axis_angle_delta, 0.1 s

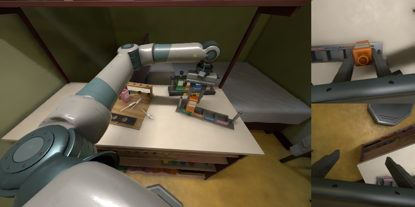R 439 -284 258, 0 0 -100, 0 100 0, 128. L 614 114 151, -1 0 -100, -27 96 1, 45. Base. Head 34 44. Camera 124 45 554, 59 40 -70, 56 -83 0

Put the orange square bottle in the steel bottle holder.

right position: 0.0 0.0 0.0; rotation: 0.05 -0.99 -0.13 0.1
left position: 4.3 -4.7 -0.3; rotation: -0.01 -0.14 -0.99 4.5; gripper: 4.1
base: 0.0 0.0 0.0
